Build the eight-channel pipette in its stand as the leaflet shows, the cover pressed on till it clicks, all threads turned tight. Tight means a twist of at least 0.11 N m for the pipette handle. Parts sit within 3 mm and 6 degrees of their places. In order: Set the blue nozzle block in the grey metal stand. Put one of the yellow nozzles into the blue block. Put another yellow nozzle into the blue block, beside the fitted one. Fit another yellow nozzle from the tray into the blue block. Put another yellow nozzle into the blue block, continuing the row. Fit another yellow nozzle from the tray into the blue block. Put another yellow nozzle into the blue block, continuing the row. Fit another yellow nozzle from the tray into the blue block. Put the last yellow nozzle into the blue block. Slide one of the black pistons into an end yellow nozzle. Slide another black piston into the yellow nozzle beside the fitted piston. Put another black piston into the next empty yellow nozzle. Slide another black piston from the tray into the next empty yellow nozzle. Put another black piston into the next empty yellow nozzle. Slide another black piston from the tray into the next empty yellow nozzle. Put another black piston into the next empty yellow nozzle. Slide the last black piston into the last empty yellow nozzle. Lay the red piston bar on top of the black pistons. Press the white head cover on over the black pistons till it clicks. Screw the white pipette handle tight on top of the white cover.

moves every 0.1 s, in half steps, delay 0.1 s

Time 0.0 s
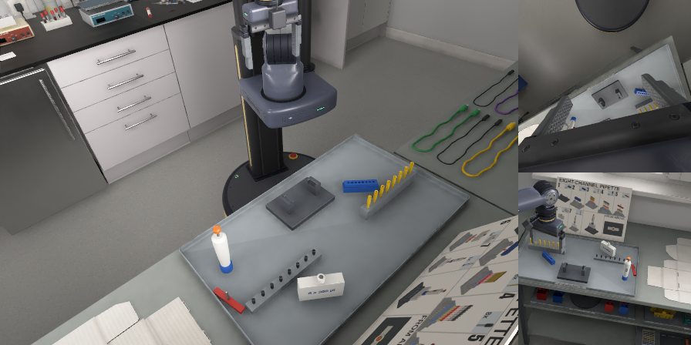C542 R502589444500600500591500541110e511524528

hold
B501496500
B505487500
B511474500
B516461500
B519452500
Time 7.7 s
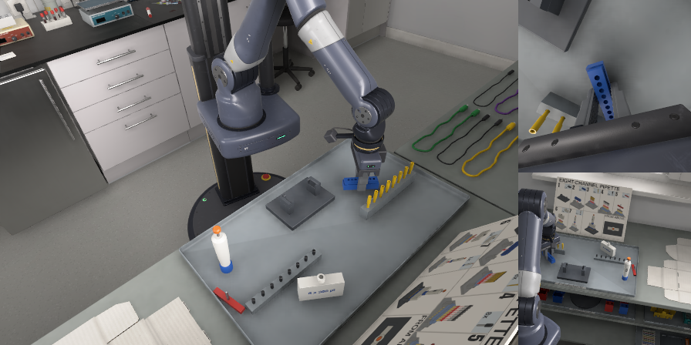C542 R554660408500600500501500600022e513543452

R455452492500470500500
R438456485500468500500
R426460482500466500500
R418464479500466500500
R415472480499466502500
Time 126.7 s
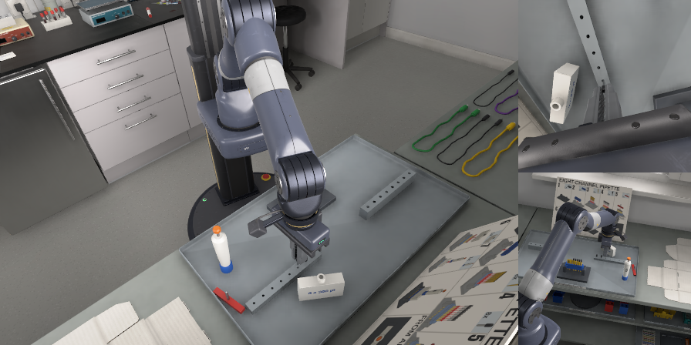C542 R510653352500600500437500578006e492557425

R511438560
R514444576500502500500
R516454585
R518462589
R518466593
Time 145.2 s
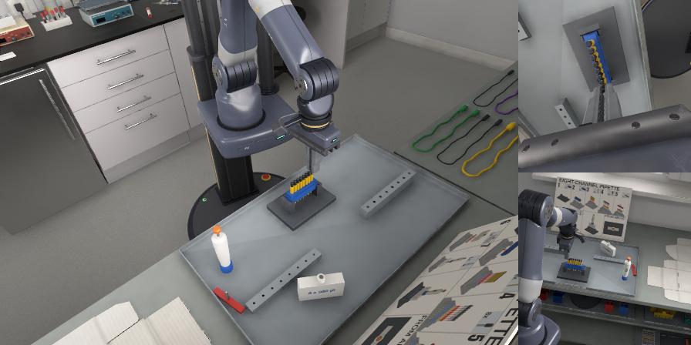C542 R523641403500600499438501579006e491531463

R500520500
R500516500
R500514500
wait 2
R500508500
R499504502502500501511
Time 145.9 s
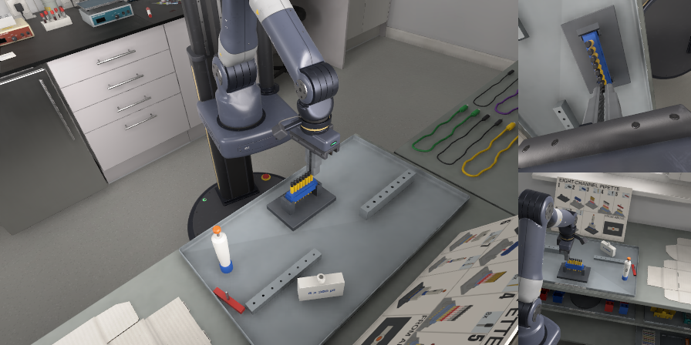C542 R523643403500600499438501579006e491531462

R499502502
hold
R498498499
hold
hold
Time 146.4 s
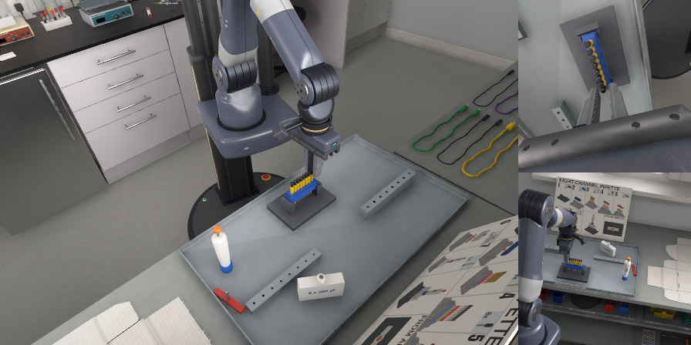C542 R523643404499600500438500579017e491531462

hold
R500486500
R497474498
R483470479501496498500
R467474459501490498500
R454484439500490500500
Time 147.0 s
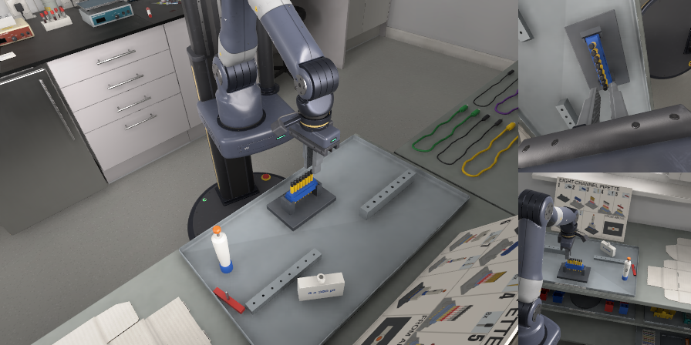C542 R522639401500600500437500578017e490531463

R444492425500490500500
R439500419500492500500
R437504418498492499500
R439506419497492501500
R440508420499492502500
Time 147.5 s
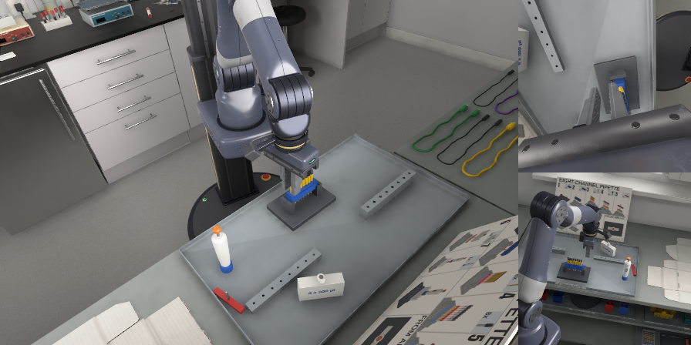C542 R507637381501600500430500572017e486535451

R440512420500492500500
R439514419500494500500
R439516419499494502500
R440518420497492501500
R440522420498492499500
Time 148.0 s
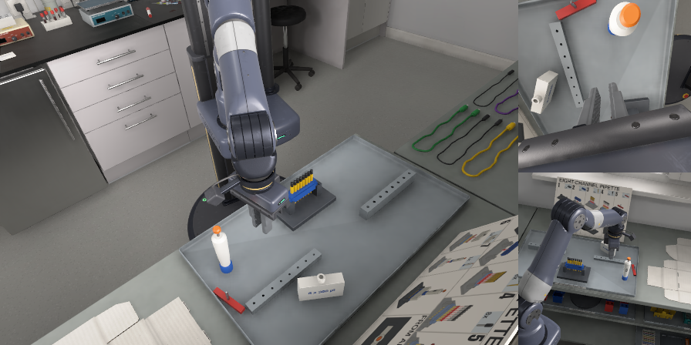C542 R490640359500600501425500567017e481545435

R443522424500492500500
R447526431499492502500
R455528441497492501500
R468528457498494499500
R478526471500496500500
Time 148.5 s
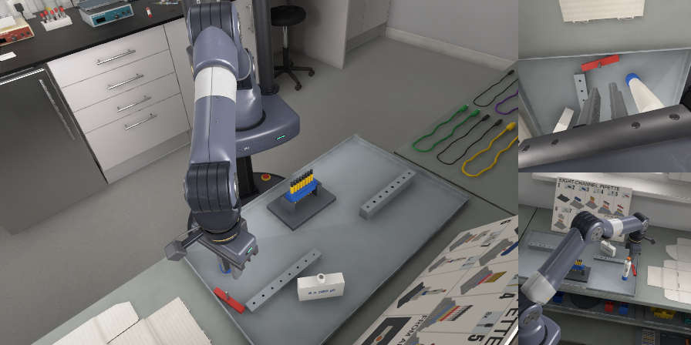C542 R475647339500600500420500561017e475561419

R490522486
R495516497
R499506502
hold
hold
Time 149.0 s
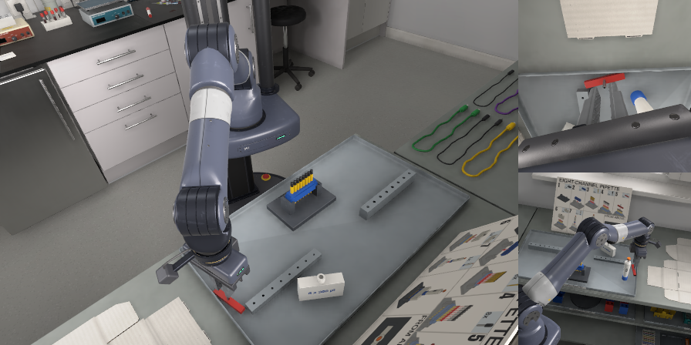C542 R472653335500600500419500559017e473567415

hold
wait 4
R501512503
R501524503
R499530502
R499526502
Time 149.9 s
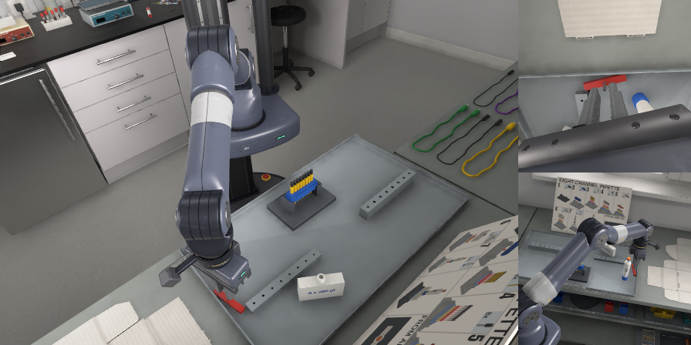C542 R472656335500600500419500559017e474568414

R499522502
R499514502
R501508503
hold
R499498502
